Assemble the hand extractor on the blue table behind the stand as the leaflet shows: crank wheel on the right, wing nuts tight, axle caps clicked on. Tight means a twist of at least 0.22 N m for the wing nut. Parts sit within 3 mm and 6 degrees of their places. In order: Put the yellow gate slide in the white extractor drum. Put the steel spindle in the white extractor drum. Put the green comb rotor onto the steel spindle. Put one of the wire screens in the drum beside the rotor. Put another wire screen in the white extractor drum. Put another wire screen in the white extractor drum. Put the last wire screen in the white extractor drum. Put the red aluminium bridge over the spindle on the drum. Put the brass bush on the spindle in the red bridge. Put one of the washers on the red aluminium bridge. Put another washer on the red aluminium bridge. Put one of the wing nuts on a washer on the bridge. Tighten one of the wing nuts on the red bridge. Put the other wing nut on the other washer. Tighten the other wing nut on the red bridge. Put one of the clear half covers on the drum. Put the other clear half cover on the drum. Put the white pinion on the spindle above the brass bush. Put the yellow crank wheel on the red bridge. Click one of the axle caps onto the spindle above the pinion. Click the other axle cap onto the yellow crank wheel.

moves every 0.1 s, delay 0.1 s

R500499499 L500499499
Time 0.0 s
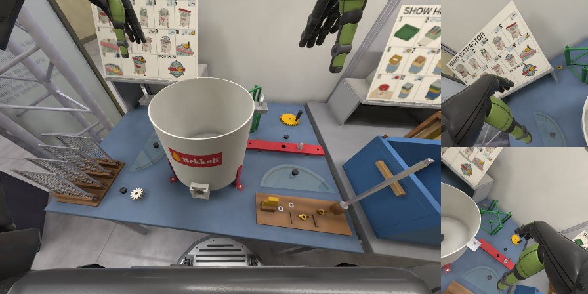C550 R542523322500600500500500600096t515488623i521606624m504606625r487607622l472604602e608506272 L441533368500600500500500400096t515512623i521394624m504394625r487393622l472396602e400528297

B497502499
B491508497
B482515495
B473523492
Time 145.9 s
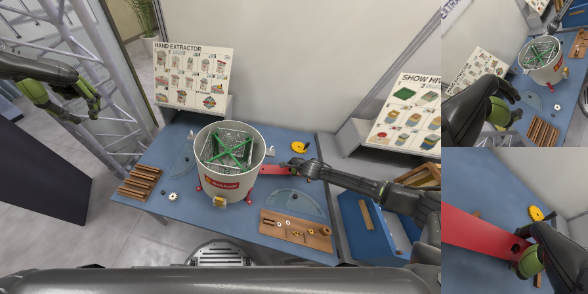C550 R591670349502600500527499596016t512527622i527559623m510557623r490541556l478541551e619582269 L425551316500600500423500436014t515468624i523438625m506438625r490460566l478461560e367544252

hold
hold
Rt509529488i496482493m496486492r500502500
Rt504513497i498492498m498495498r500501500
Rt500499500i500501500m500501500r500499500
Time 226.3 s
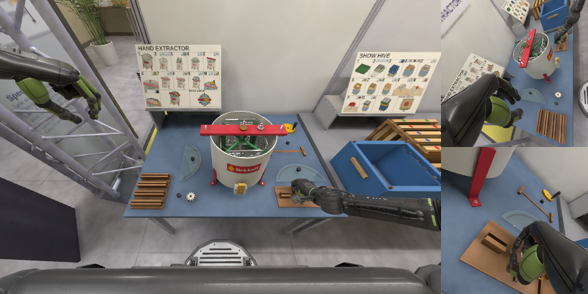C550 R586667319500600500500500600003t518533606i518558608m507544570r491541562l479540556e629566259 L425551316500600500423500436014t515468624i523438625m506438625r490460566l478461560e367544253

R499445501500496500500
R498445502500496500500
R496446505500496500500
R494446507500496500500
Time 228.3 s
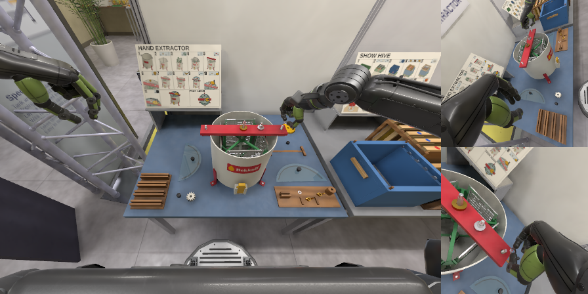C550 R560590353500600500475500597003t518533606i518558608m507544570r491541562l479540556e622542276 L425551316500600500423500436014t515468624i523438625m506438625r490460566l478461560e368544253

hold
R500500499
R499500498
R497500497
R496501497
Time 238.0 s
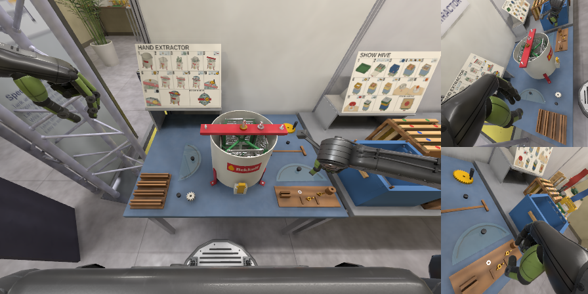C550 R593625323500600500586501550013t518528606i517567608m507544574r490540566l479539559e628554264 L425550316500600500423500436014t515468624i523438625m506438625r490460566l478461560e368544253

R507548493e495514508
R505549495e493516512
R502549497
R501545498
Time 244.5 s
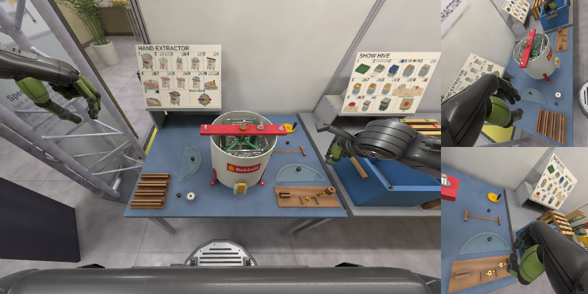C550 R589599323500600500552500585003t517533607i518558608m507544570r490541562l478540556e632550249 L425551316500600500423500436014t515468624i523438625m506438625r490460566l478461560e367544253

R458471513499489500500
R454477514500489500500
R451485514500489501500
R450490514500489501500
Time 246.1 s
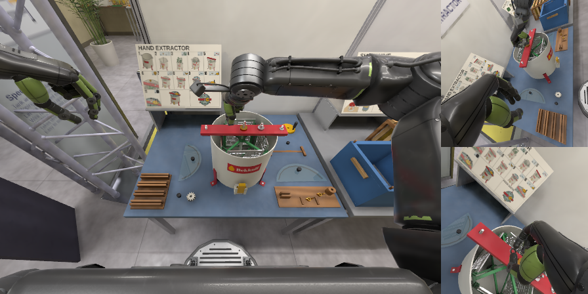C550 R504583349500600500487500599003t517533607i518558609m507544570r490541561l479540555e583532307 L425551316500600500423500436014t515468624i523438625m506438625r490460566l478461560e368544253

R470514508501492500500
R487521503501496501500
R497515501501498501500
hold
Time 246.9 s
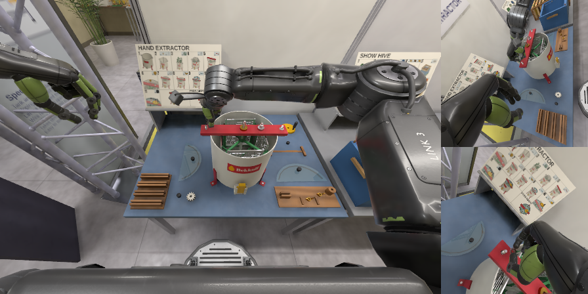C550 R489590353500600500475500597003t517533607i518558609m507544570r490541561l479540555e571536311 L425551316500600500423500436014t515468624i523438625m506438625r490460566l478461560e368544253

hold
hold
hold
R502499498
Rt501502499i501497498
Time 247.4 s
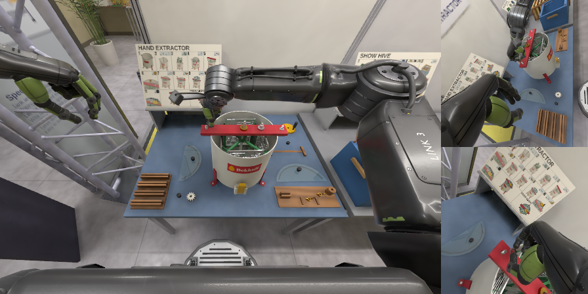C550 R489590353500600500475500597003t517533607i518558609m507544570r490541561l479540555e571536311 L425551316500600500423500436014t515468624i523438625m506438625r490460566l478461560e368544253

hold
hold
R500499499
R499501498
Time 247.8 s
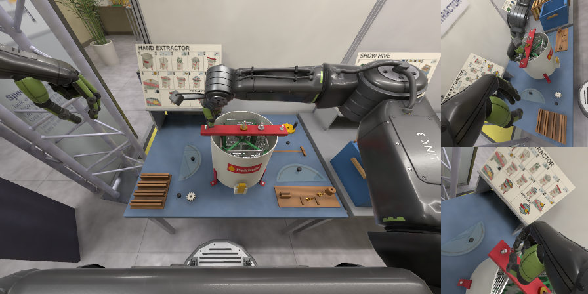C550 R489590353500600500475500597003t518533607i519558608m507544570r490541561l479540555e571536311 L425551316500600500423500436014t515468624i523438625m506438625r490460566l478461560e368544253

R498502497
R497502497
R497502497
R498502497
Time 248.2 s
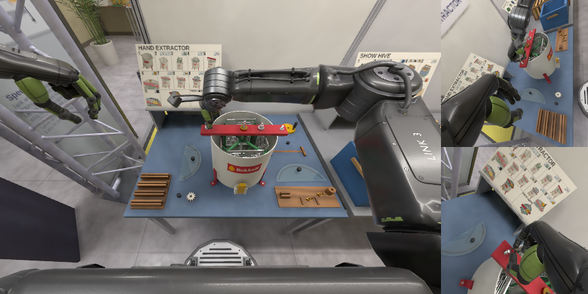C550 R488591352500600500475500597003t518533607i519558608m507544570r490541561l479540555e570537312 L425551316500600500423500436014t515468624i523438625m506438625r490460566l478461560e368544253

R499502497
R500501498
R500501499
R501501499
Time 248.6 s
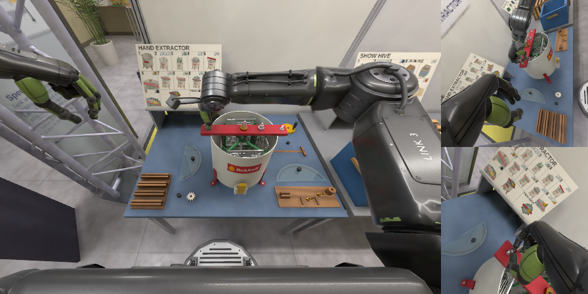C550 R487592352500600500475500597003t518533607i519558608m507544570r490541561l479540555e569538312 L425551316500600500423500436014t515468624i523438625m506438625r490460566l478461560e368544253

R501502499
hold
R501501499
R501502499
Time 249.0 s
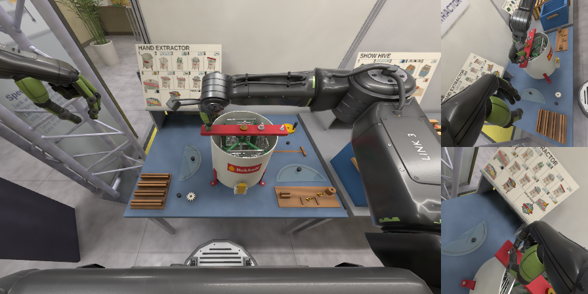C550 R487593352500600500475500597003t518533607i519558608m507544570r490541561l479540555e569538312 L425551316500600500423500436014t515468624i523438625m506438625r490460566l478461560e368544253

R501503498
R501503498
R501503499
R501503499
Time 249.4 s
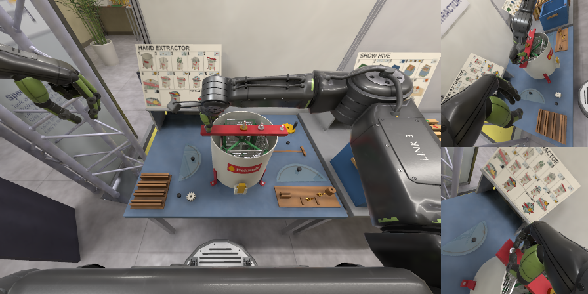C550 R487595352500600500475500597003t518533607i519558608m507544570r490541561l479540555e569539312 L425551316500600500423500436014t515468624i523438625m506438625r490460566l478461560e368544253

R501503499
R501502498
hold
R501499499
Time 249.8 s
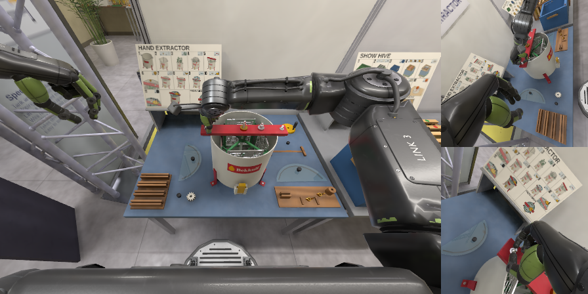C550 R487596352500600500475500597003t518533607i519558608m507544570r490541561l479540555e569540312 L425551316500600500423500436014t515468624i523438625m506438625r490460566l478461560e368544253

hold
hold
hold
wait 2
Rt499502499
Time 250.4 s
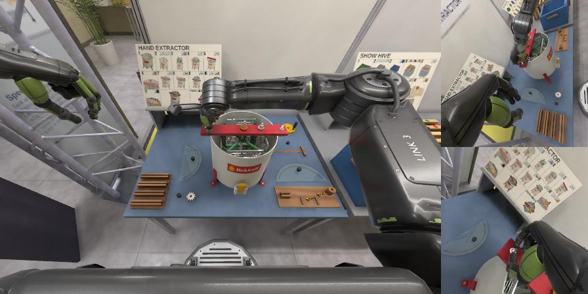C550 R487596352500600500475500597003t518533607i519558608m507544570r490541561l479540555e569540312 L425551316500600500423500436014t515468624i523438625m506438625r490460566l478461560e368544253

Rt500501500i500499500
Rt500499500i500501500
Rt501497500i500503500
Rt500495500i499505500
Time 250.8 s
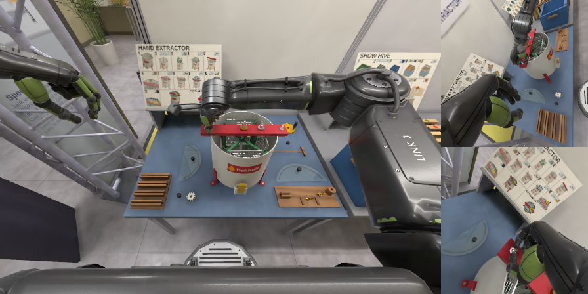C550 R487596352500600500475500597004t518533607i519559608m507544570r490541561l479540555e569540312 L425551316500600500423500436014t515468624i523438625m506438625r490460566l478461560e368544253

Ri499506500m500500502r500500502l500500502
Rm500500503
Rm500500503r500499503
Rm500500502r500500502l500500502
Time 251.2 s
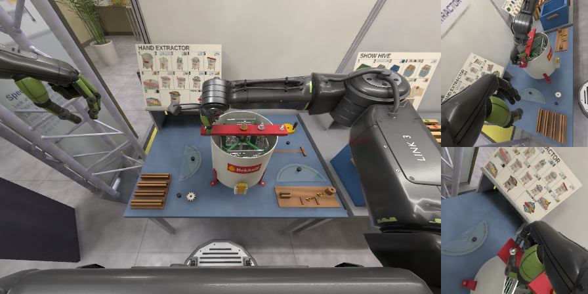C550 R487596352500600500475500597012t518528607i518565608m507544573r490540564l478539558e569540312 L425551316500600500423500436014t515468624i523438625m506438625r490460566l478461560e368544253

Rr500500502
R502498499m499500501
R502488499r500500501
R501474499m500500501l501500501
R501468499
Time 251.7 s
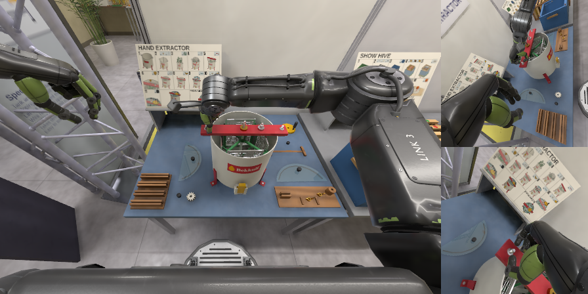C550 R487593352500600500475500597012t518528607i518565608m506544574r490540566l478539559e570539312 L425551316500600500423500436014t515468624i523438625m506438625r490460566l478461560e368544253

R501469498
R501479499
R501492499
hold
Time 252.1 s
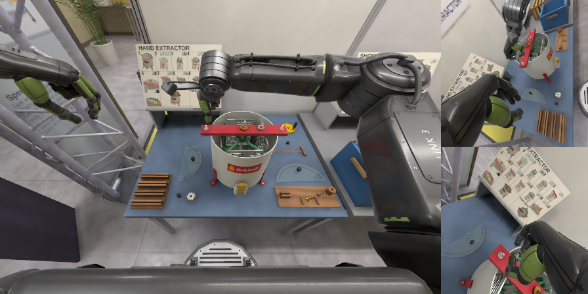C550 R487582352500600500475500597012t518528607i518565608m506544574r490540566l479539560e570534311 L425551316500600500423500436014t515468624i523438625m506438625r490460566l478461560e368544253

hold
hold
B502504493
B508512478
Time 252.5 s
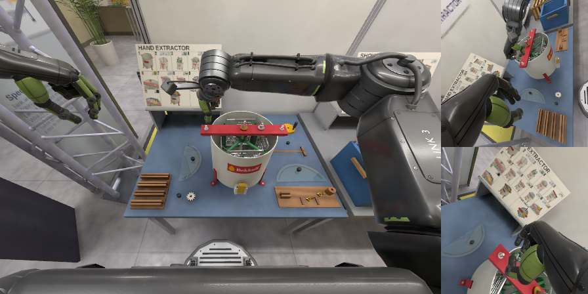C550 R487582352500600500475500597012t518528607i518565608m506544574r490540566l479539560e569534312 L425551316500600500423500436014t515468624i523438625m506438625r490460566l478461560e368544253

B515521461
B521528448
B524531441
R499500502 B523531442
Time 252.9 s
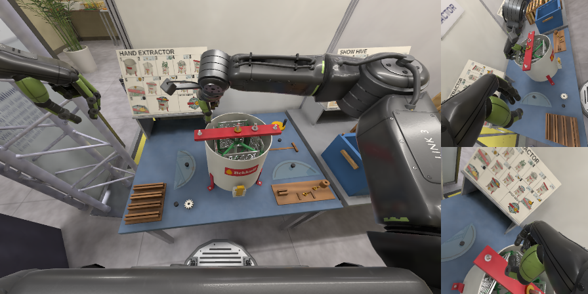C550 R487582352500600500475500597012t518528607i518565608m506544574r490540566l479539560e569534313 L425551316500600500423500436014t515468624i523438625m506438625r490460566l478461560e369544249

B519527451
B513519465
B506508483
hold
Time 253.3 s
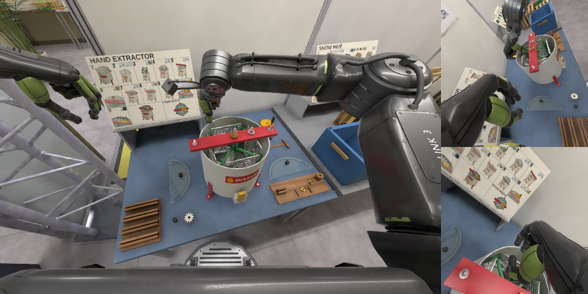C550 R488583351501600500475500597012t518528607i518565608m506544574r490540566l479539560e572533309 L426551315500600500423500436014t515468624i523438625m506438625r490460566l478461560e370544252

hold
hold
hold
hold
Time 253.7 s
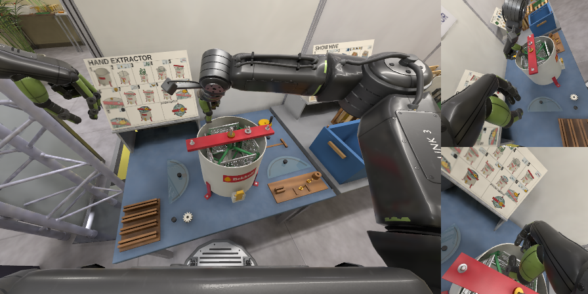C550 R487582352500600500475500597012t518528607i518565608m506544574r490540566l479539560e569533312 L425551316500600500423500436014t515468624i523438625m506438625r490460566l478461560e367544254

hold
hold
hold
hold
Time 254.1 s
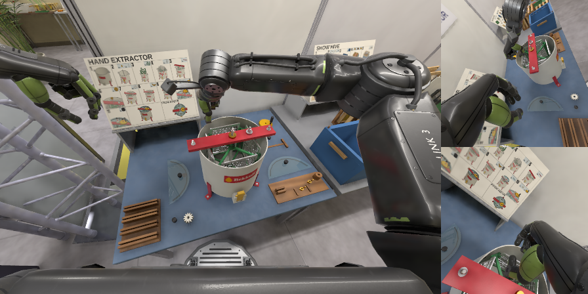C550 R487582352500600500475500597012t518528607i518565608m506544574r490540566l479539560e570534311 L426551316500600500423500436014t515468624i523438625m506438625r490460566l478461560e368544253

hold
Rt500498503i499503504
Rt500490512i497513513
Rt500477517i497528516
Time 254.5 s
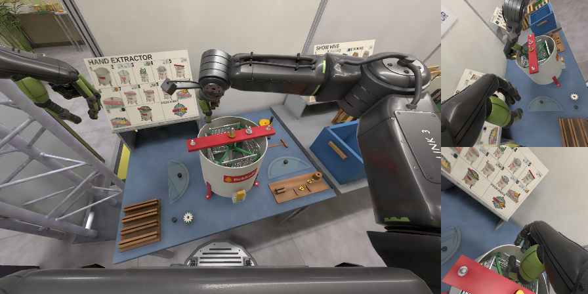C550 R487582352500600500475500597014t518527609i517568611m506544574r490540566l479539560e570534311 L425551316500600500423500436014t515468624i523438625m506438625r490460566l478461560e368544253

Rt499469513i499530510
Rt498471504i501523502
Rt498483499i501512499
Rt498493498
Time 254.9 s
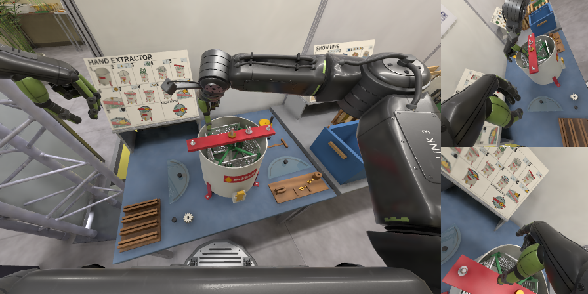C550 R487582352500600500475500597067t516492624i515603624m506544574r490540566l479539560e570534311 L425551316500600500423500436014t515468624i523438625m506438625r490460566l478461560e368544253

hold
R502499499t500503501i500497501
R512493497t500516501i500488501
R526487496i500488501
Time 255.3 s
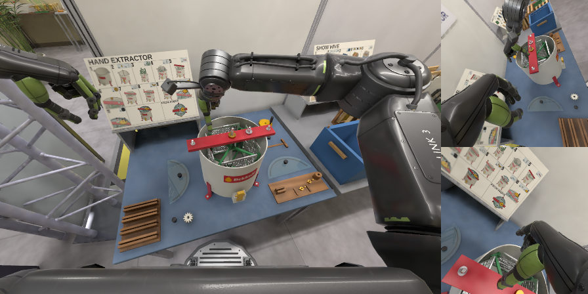C550 R489581351500600500475500597063t515494625i515599626m506544574r490540566l479539560e572533311 L425551316500600500423500436014t515468624i523438625m506438625r490460566l478461560e368544253

R540490495t500511500i500489500
R551499493500499500500t500510500i500490500
R555505492t500513500i500489500e548506481
R554506492t500512500i500490500e547506477
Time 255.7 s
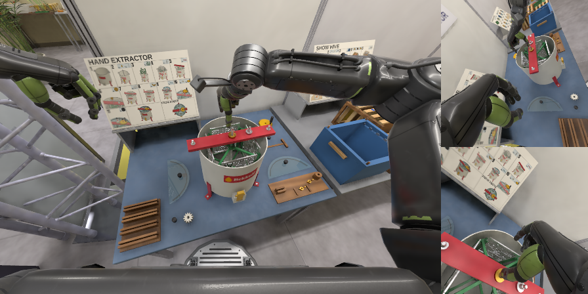C550 R506580349500600501474499597041t515509625i515585626m506544574r490540566l479539560e585534306 L426551316500600500423500436014t515468624i523438625m506438625r490460566l478461560e368544253

R554506492t500510500i500489500e545509474
R554507492499499500500t500509500i500488500e544510470
R554506493t500509500i500487500
R555506493t500510500i500493500
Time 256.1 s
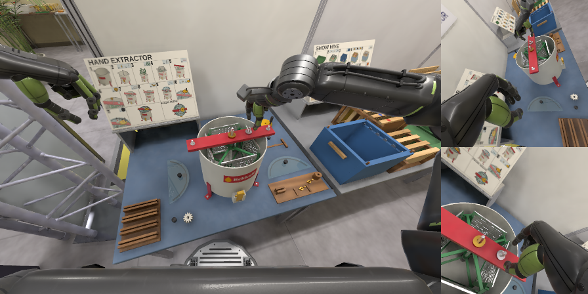C550 R530583346500600500473500596020t515522625i515571626m506544574r490540566l479539560e606538294 L425551316500600500423500436014t515468624i523438625m506438625r490460566l478461560e368544253

R555506492t500504500i500494500
R555506492499499499500t500505500
R554507492t500503499i500494499m500500499l500500499
R554507492i500499499m499500500l500499500
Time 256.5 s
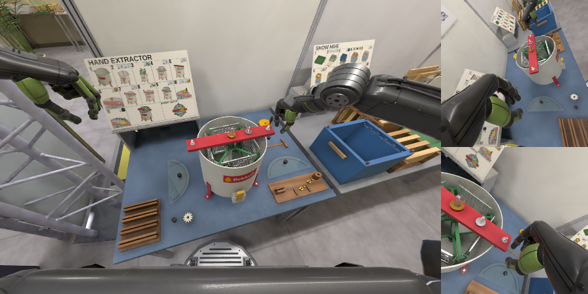C550 R553586344500600500472500596009t515529625i516563626m506544574r490540566l479539560e621543277 L425551316500600500423500436014t515468624i523438625m506438625r490460566l478461560e367544253

R554507492500499500500t500501500
R554507492
R554508492
R553511492m501500500l500501500
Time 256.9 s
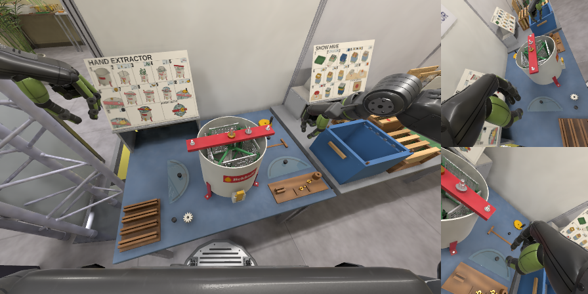C550 R577590341500600500471500596007t515531625i516562625m506544574r490540566l479539560e630548259 L425551316500600500423500436014t515468624i523438625m506438625r490460566l478461560e367544253

R551516493
R549521493499499499500
R544528493
R539535493500499500500
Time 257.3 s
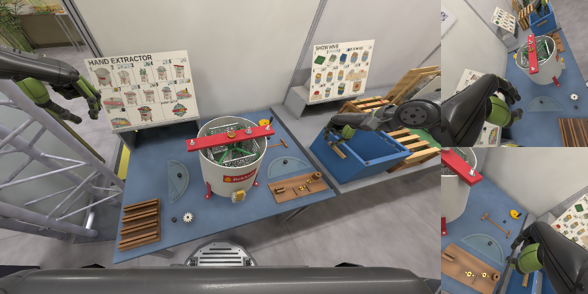C550 R599598338500600500470500596007t515531625i516562625m507544574r490540566l479539560e633551245 L425551316500600500423500436014t515468624i523438625m506438625r490460566l478461560e367544253

R533541494
R527545495
R519549496500499499500
R511551497
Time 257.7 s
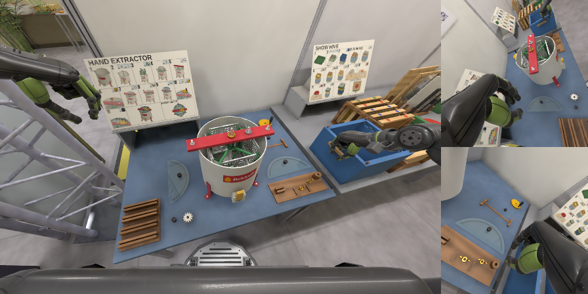C550 R613620336500600500469500595007t515531625i516562625m507544574r490540566l479539560e633553242 L425551316500600500423500436014t515468624i523438625m506438625r490460566l478461560e367544253

R506553498
R503553498500499500500
R500552498e496508523 Le501500500
R500552499501499500500e494511527
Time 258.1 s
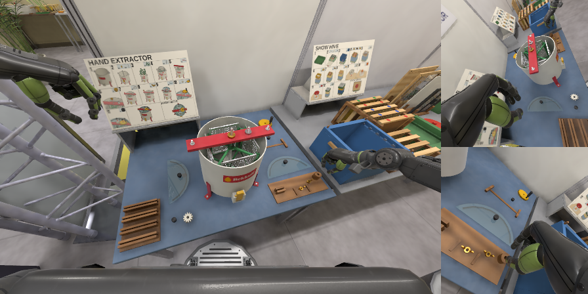C550 R615644335500600499468501595007t515531625i516562625m507544574r490540566l479539560e632557250 L425551316500600500423500436014t515468624i523438625m506438625r490460566l478461560e367544253

R500544500
R500538497
R500521499
R500507499
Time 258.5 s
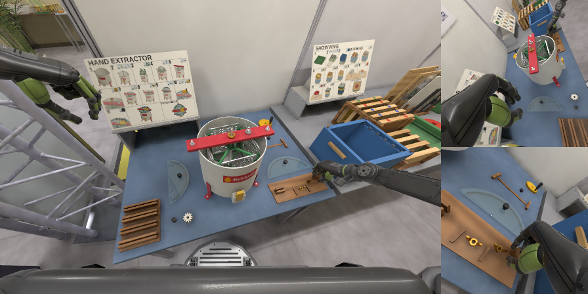C550 R615660335500600499468500595007t515531625i516562625m507544574r490540566l479539560e630562256 L425551316500600500423500436014t515468624i523438625m506438625r490460566l478461560e367544253

hold
R499498499
hold
hold
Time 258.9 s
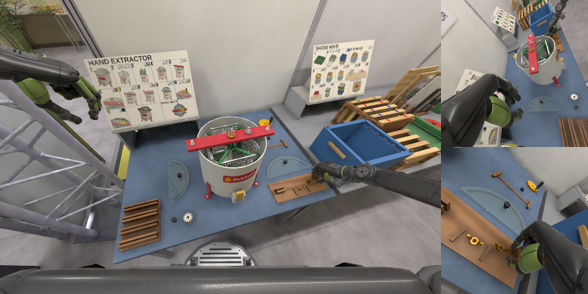C550 R615661336500600500468500595007t515531625i516562625m507544574r490540566l479539560e630563257 L425551316500600500423500436014t515468624i523438625m506438625r490460566l478461560e367544253

R498503503
R496508506500501500500
R496511505
R499512501
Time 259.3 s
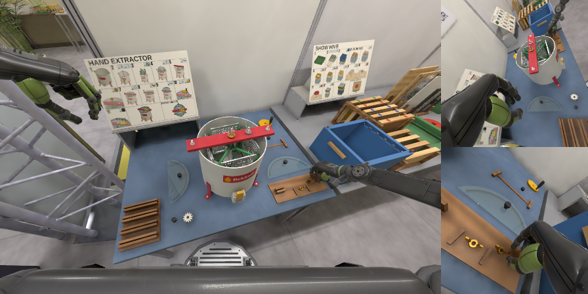C550 R614664337500600500469500595007t515531625i516562625m507544574r490540566l479539560e629565259 L425551316500600500423500436014t515468624i523438625m506438625r490460566l478461560e367544253

R500508499
R500502499
hold
hold
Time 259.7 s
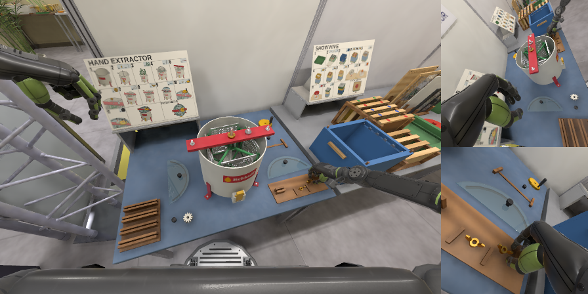C550 R614667338500600500469500595007t515531625i516562625m507544574r490540566l479539560e628567260 L425551316500600500423500436014t515468624i523438625m506438625r490460566l478461560e367544253

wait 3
R499499499
hold
hold
Rt500504500i500498501
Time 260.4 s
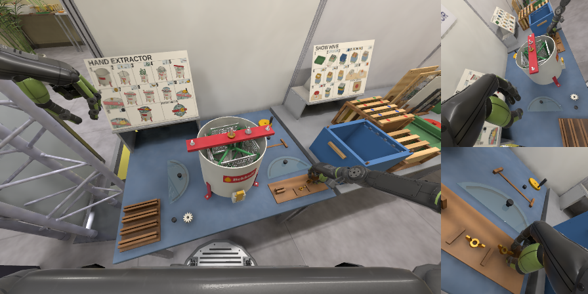C550 R614667338500600500469500595007t515531625i516562625m507544574r490540566l479539560e628567260 L425551316500600500423500436014t515468624i523438625m506438625r490460566l478461560e367544253

Rt500506500i500497501
Ri500495500
Rt500505500i501493500
Rt500505500i501493500
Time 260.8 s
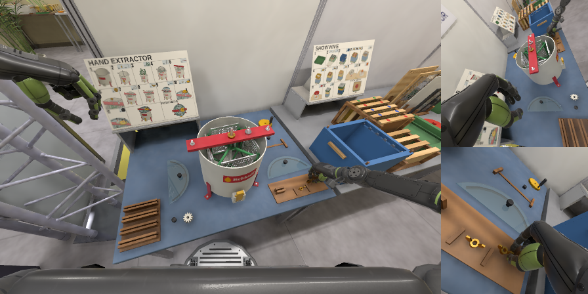C550 R614667338500600500469500595000t515536625i516558626m507544574r490540566l479539560e628567260 L425551316500600500423500436014t515468624i523438625m506438625r490460566l478461560e367544253

Rt500505500i501493500
Rt500502499
Rt500506497i501493497m500500499r500500499l500500499
Rt501511496i502489496m500500497r500500497l500500497
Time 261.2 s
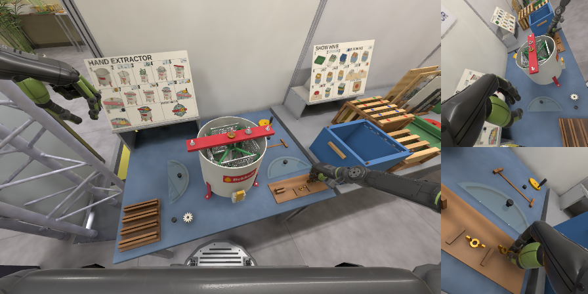C550 R614667338500600500469500595000t515539625i516553626m507544574r490540566l479539559e628567260 L425551316500600500423500436014t515468624i523438625m506438625r490460566l478461560e367544253

Rt501513495i502488495l501500497
Rt501512496m500500497r500500497
R499498500m500500497r500500497l501501498
R499489500m500500497l501500498
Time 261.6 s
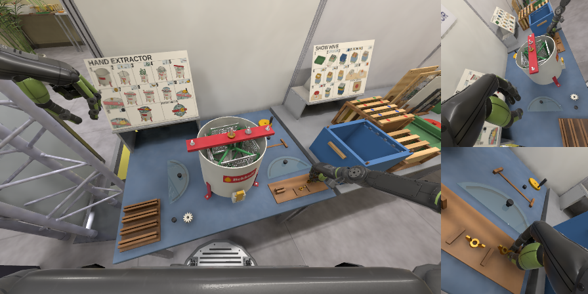C550 R614667338500600500469500595000t515540624i516553626m507544571r490540562l479540557e628567260 L425551316500600500423500436014t515468624i523438625m506438625r490460566l478461560e367544253

R499477500m500500497r500500497l500500498
R501463499501501500500
R500452499m500500497r500501497l500500498e509474481
R500447499500501500500e508478479
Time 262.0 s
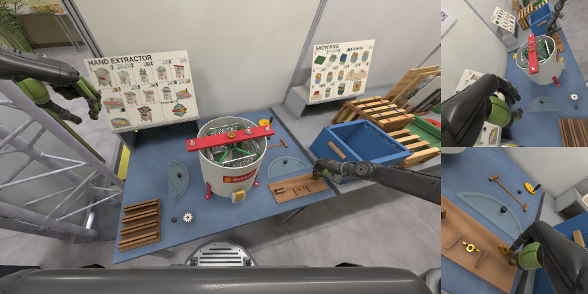C550 R614652338500600501470499595000t515540624i516553625m507544567r490540559l479540554e631558255 L425551316500600500423500436014t515468624i523438625m506438625r490460566l478461560e367544253

R499447499m500500497r500501498l500501498
R498447499
R496447500i502489496m500501498r499501499
R492447500499501500500
